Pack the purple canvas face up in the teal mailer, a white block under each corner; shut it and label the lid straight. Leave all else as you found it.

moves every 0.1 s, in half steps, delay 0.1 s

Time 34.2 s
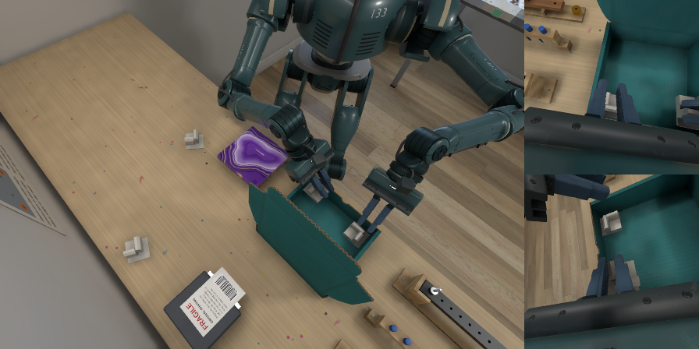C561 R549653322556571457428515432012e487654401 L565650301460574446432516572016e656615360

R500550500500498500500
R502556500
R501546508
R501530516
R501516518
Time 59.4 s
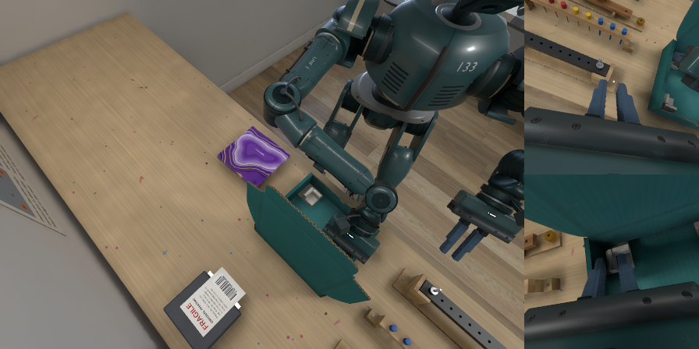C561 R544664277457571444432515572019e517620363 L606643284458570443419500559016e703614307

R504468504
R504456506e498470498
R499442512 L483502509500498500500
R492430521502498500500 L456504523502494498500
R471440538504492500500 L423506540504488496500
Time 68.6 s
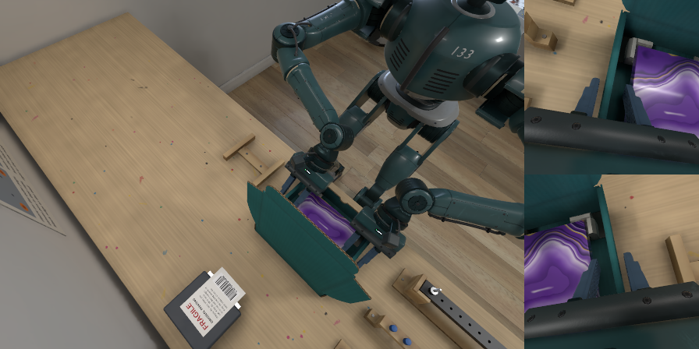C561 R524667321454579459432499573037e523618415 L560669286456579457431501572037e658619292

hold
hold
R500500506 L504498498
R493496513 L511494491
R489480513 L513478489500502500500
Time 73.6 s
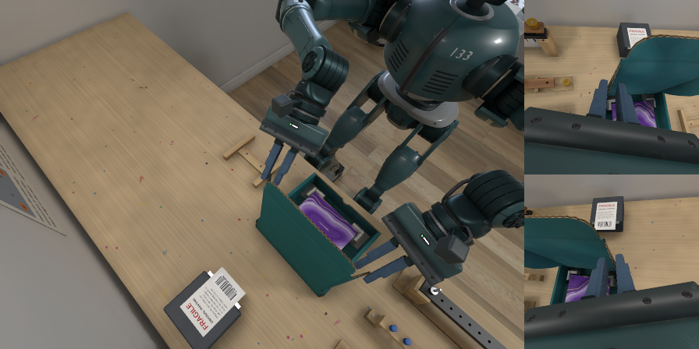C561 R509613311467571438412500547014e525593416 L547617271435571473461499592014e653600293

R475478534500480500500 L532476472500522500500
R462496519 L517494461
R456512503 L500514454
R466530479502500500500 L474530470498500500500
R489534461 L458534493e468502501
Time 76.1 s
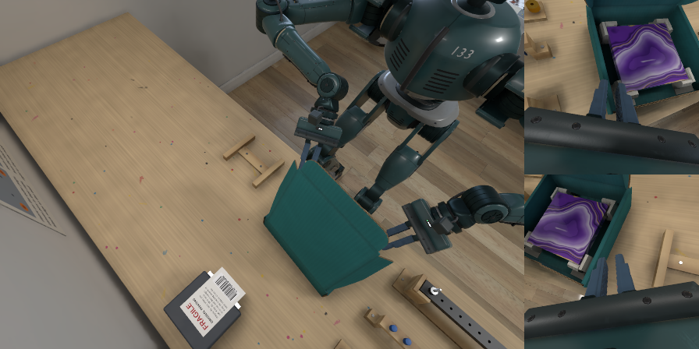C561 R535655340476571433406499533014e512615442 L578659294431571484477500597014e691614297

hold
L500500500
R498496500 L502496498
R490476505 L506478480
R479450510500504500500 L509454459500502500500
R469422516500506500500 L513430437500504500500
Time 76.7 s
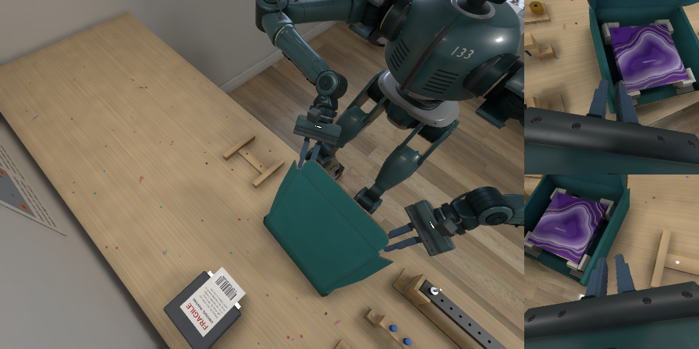C561 R534653340476571433406499533014e512613444 L579657292431571484477500597014e692614297

R459406515500506500500 L514416423500504500500
R450402504500506500500e501452518 L502410418500504502500
R443406489500506500500e504452504 L488408419500506502500
R434412471500506500500 L466408425500506500500
R433422459500506500500 L447414436500506500500
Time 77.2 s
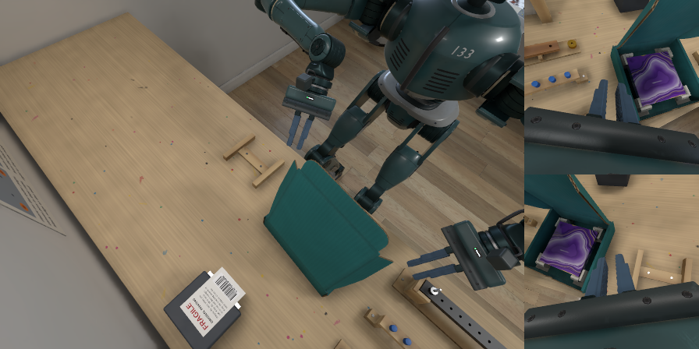C561 R523630342473571435407500538014e512602448 L580636273430571487481500598014e691610297

R448444450 L433432457500506500500
R466462447500504502500 L432452473
R488484453 L446476494
R503498466 L465496509
R505504482 L483502511
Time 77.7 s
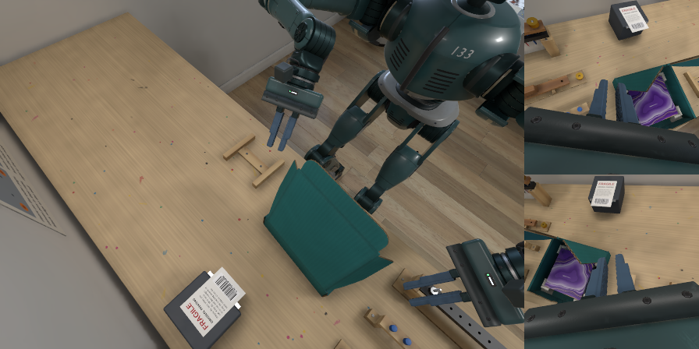C561 R512617330471571436409500541014e515597437 L564620263430571490485500599014e671605292

L494502506
hold
hold
hold
L500500500500502500500
R507502491 L495502510
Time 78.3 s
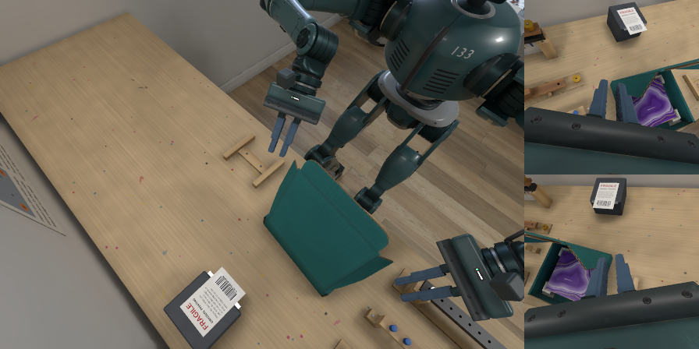C561 R513617328471571436409500541014e515597435 L562621264430571489485500599014e669605292

R518504473 L484504527
R525506464 L477506536
R522504470 L479504532
R522502480 L486502527
R523504488 L494502528
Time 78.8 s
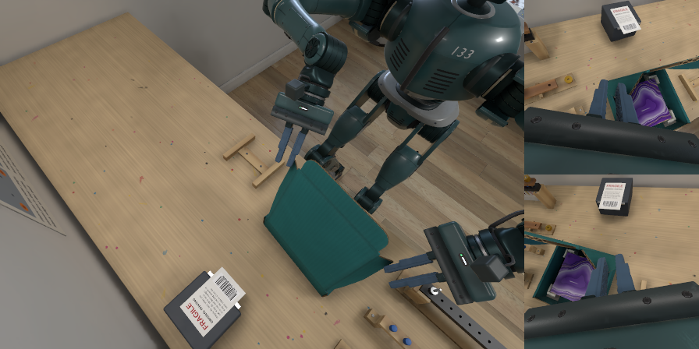C561 R517618322471571436409499541014e517597429 L559622270430571490485500599014e668605292

R527506492 L500504528
R528508496 L504508528
R524508496 L500508524e508496501
R516504495 L499504516
L497502508
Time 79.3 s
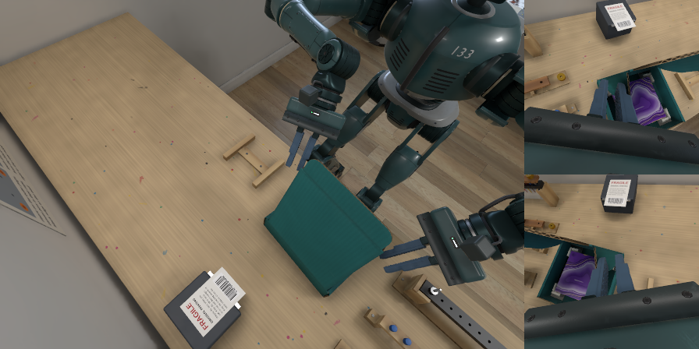C561 R522619321470571436409499542013e518596427 L559623276430571489485501599013e670605292

hold
hold
R510504497 L497504510
R518506497 L501506516
R531516508 L514516525
R543526519 L527526534
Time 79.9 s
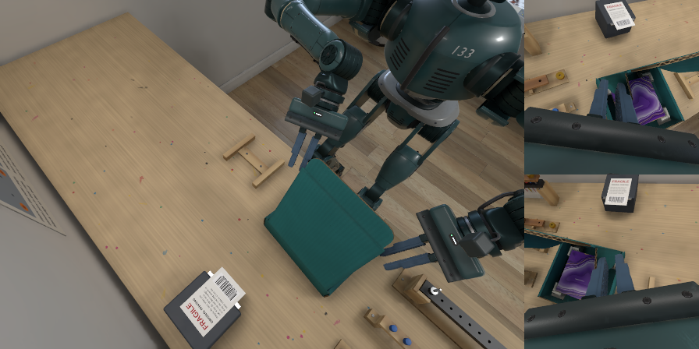C561 R523620321470571436409499542013e518596427 L560623277430571489485501599013e671604292

R548536528e493506517 L537536539
R548542530 L537542539
R542540523 L532540533
R533532517 L522534526
R519520508 L511520515
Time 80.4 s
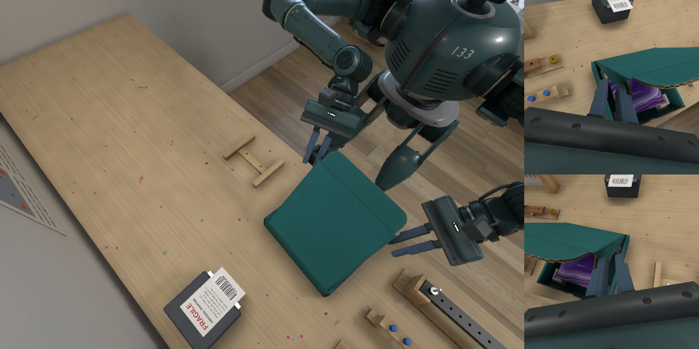C561 R533628328469570436409499542013e517598430 L569631285430570489485501599013e681608294

L501510508
hold
hold
R516518505 L507518513
R527536514 L517536519
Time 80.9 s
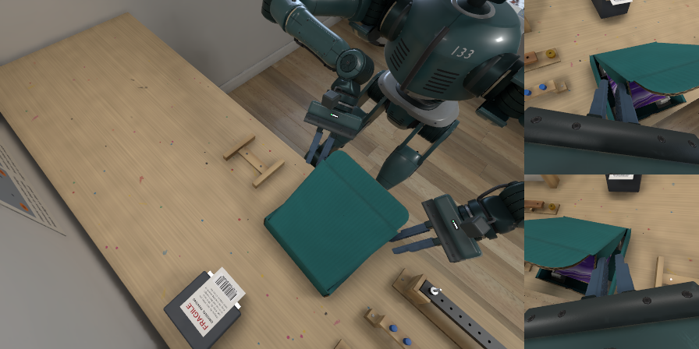C561 R535630330469570436409499542013e516599431 L571633286430570489485500599013e683609294

R534554521 L526556526
R536568521 L528570528
R534576521500498496500 L526578528
R529574516e496536502 L520578522
R521564510e498528500 L515570517
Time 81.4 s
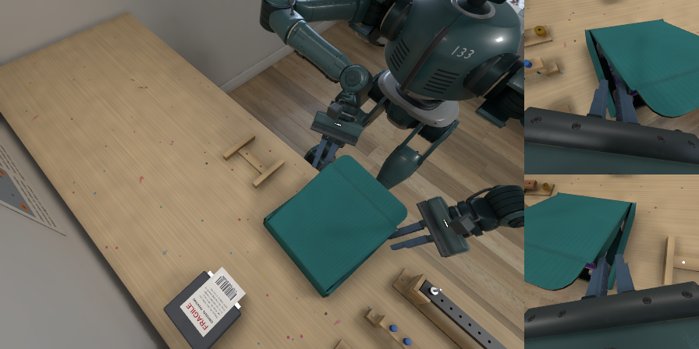C561 R542646335470571436409499542013e515606432 L578649292430570489485500599013e691612297

R515556507 L511560513500502498500e508506503
R512542503 L505546510
R506526502498498500500 L504530504
R497510510 L509516493
R487496517 L515500483500500500500
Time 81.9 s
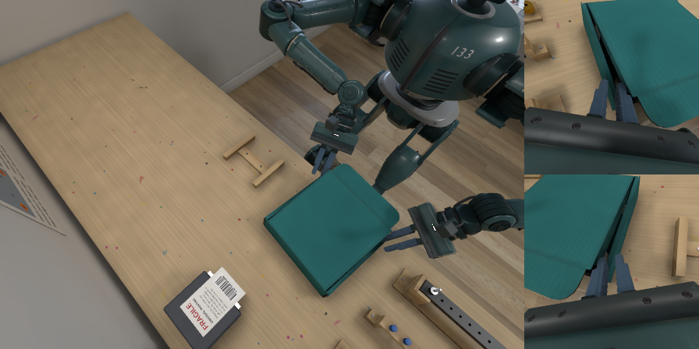C561 R544657337470571436409499542013e515612431 L580660293430571489485500599013e694614298

R489492515 L511496485
hold
L500500496
hold
R502498502502498500486 L502494500500500500486
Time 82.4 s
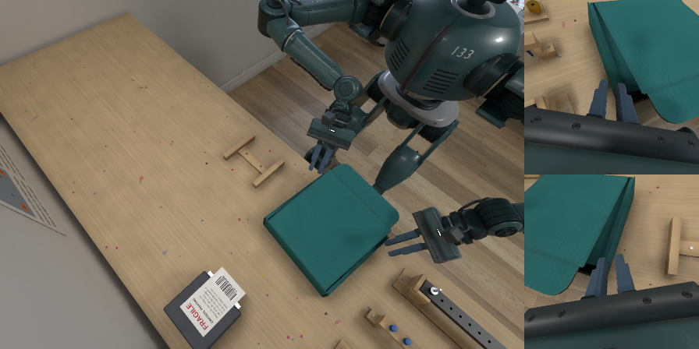C561 R542656339470571436409500541014e514612435 L582659291430571489485500599014e696614299

R507490515505490508500 L500472500
R516480527509482519500 L492448499
R536470529514474529500 L456448497500500498500
R557464517517468535500 L418470494502500494500
R574462502519464538500 L390496489503500490500
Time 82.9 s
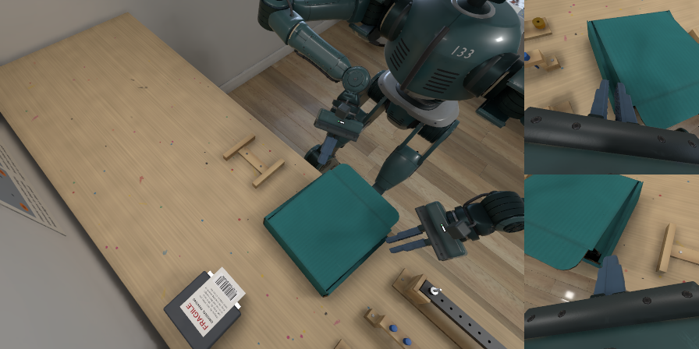C561 R548651344469571437405483527000e514607435 L576651291431571490485500599007e693613297

R579466494521464538500e538436427 L387512489501500490500
R573470486521466538500 L385518489501498492500e373496484
R566476479519466538500 L385520489501498492500
R554484472519464538500 L383520489501498492500
R545490465519464538500 L387522489501500492500
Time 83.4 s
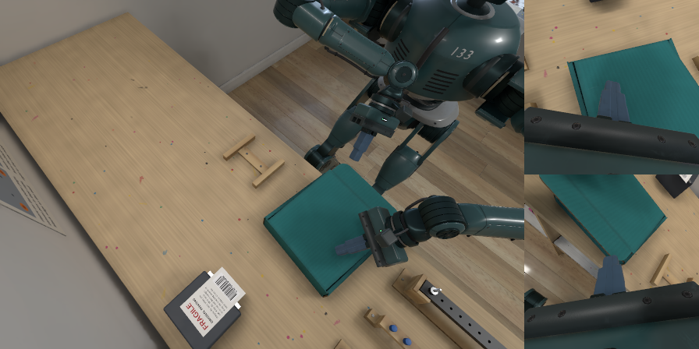C561 R567644341464571439414449491000e524593418 L547654288437577491485500599000e660612292

R537498461519464538500 L394526490501500492500
R532502456519464538500 L411532489500498494500
R528504456519464538500 L446538492498498496500
R526504454517464537500 L478540494
R521504462516470531500 L498534496
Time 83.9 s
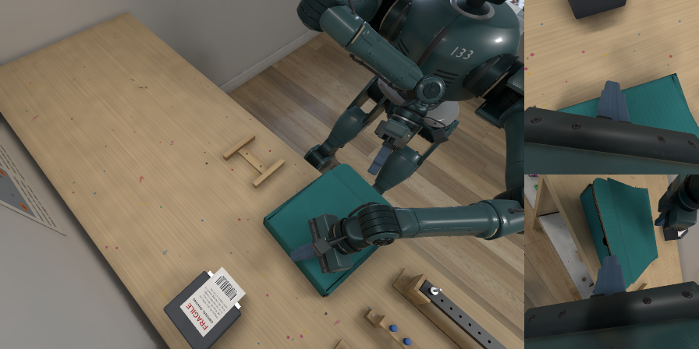C561 R576644330459568439445429457000e537585405 L525662286442581491485500599000e633615298

R516504469512476525500 L502528500
R507502483507486513500 L504528500
hold
R498500498
hold
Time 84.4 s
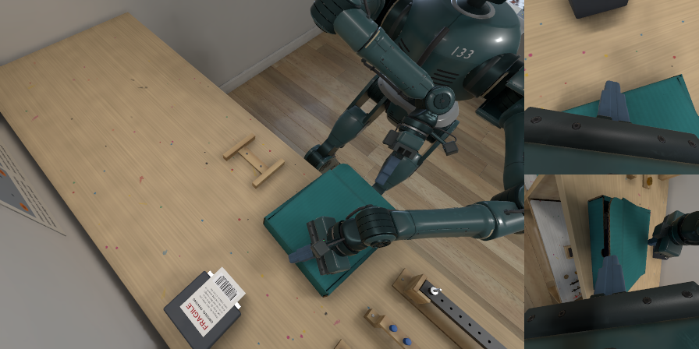C561 R579644325458567439463426445000e543583400 L524663286440580490484500599000e632616298

R498504496
R495518488
R492532479e507512487
R491538481
R491538489
R481540484
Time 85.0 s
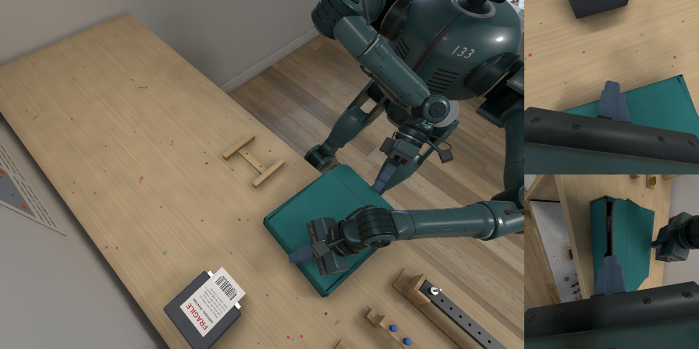C561 R578649323458567439462426444000e544586398 L524663286440580490484500599000e632616298

R470542478
R456534472
R444522470
R439510465
R443500465
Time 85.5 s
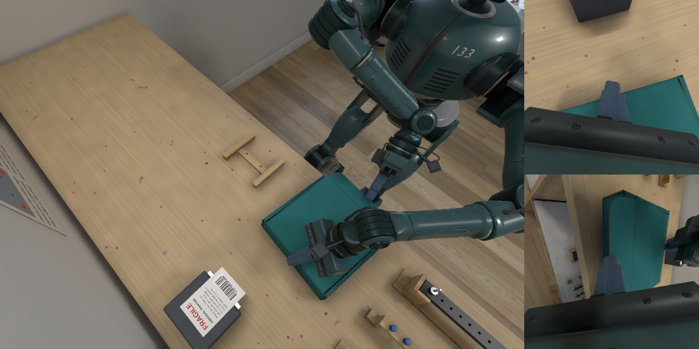C561 R576658320460569439462427443000e543591396 L523663285439579489483501599000e632617299

hold
R488498495
R509496511
R523490520
R528478522502502498500
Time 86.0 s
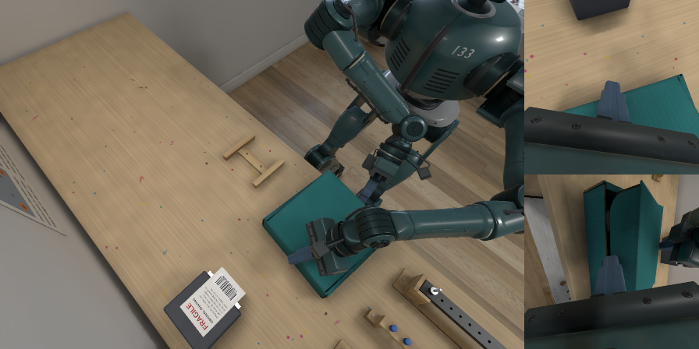C561 R570658317459567438462426444000e542592397 L524663285440579489484501599000e632616298

R521466516508500497500
R498450494515500491500
R476440476519500487500
R478458478513500491500
R491484489
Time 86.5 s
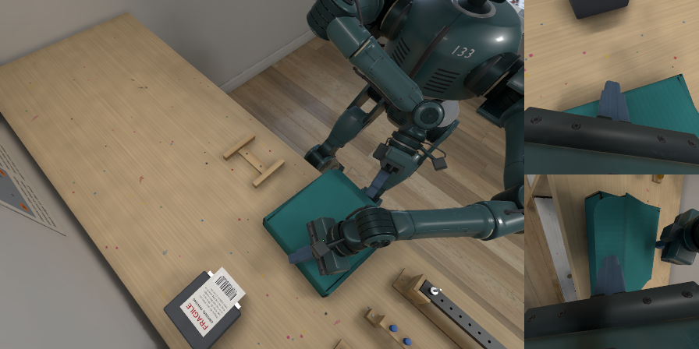C561 R572647318462575445458434438000e542586399 L524663286440579490484501599000e632616298

hold
hold
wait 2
R498504498
hold
hold
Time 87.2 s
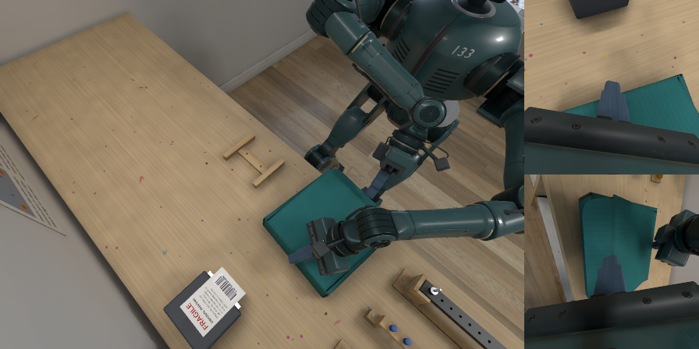C561 R571645317464576447457435437000e541586400 L524663286440580490484500599000e632616298

hold
R500502500500500500527
hold
hold
R498500498
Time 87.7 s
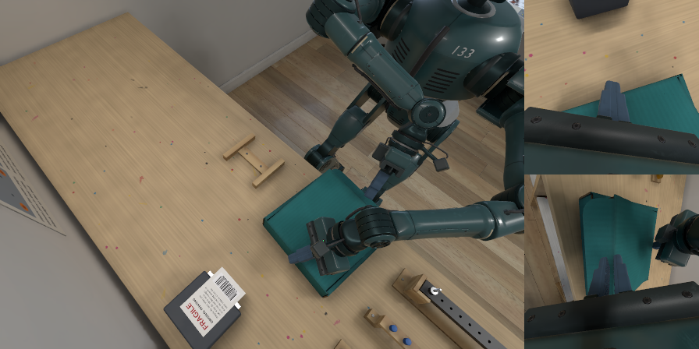C561 R571646317464576446457435437013e541586400 L524663286440580490484500599000e632616298

hold
hold
R498510496
R495524492
R489530487
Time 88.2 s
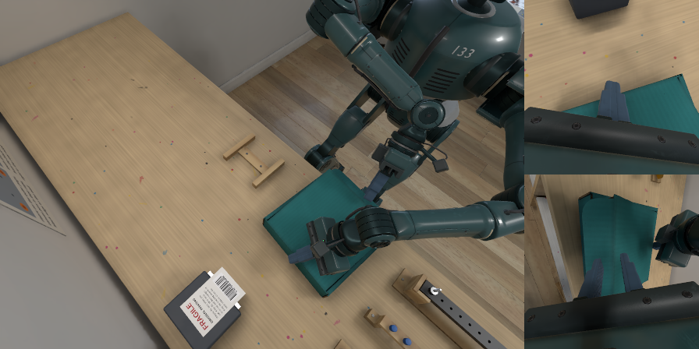C561 R571647316463576446457435437027e541586400 L524663286440580490484500599000e632616298

R483522485
R481512482500498500500
R477508482
R479508482
R483516489
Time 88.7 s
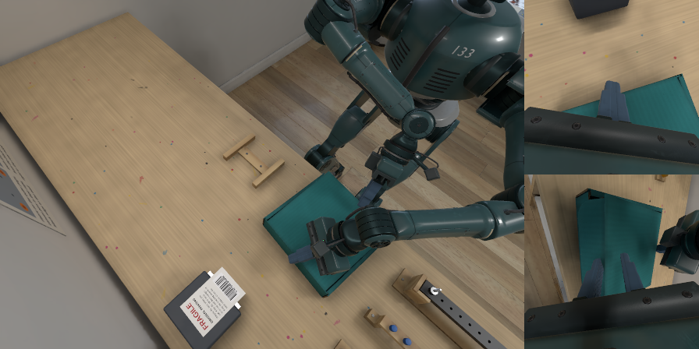C561 R568651314465577447458436436028e541590399 L524663286440579490484501599000e632616298

R487522493
R490524495
R492520495
hold
hold
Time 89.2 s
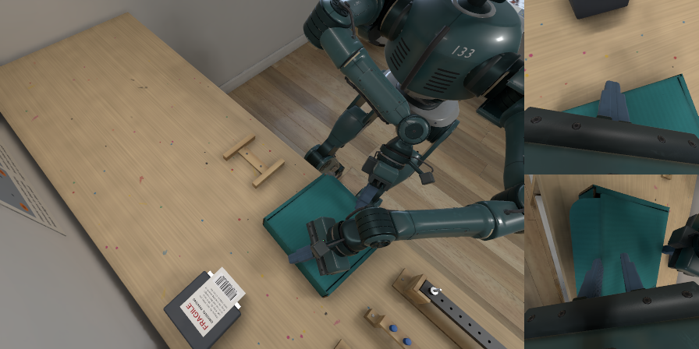C561 R568655313465577447457436436028e541592398 L524663286440579490484501599000e632616298

R490502495
hold
R496498504496504504540
R505488516492506505540
R517496535487508509540
R526518552483510513536e512488495
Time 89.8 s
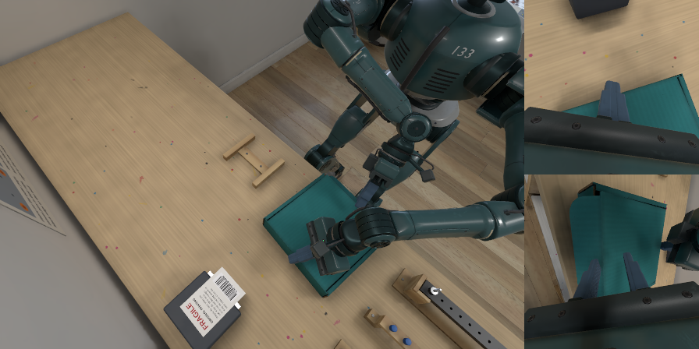C561 R569654316461574445457433440040e541591398 L524663286440580490484500599000e632616298

R516534545485508513500
R492532519489504509500
R478526498494502506500
R479522490
R489514491
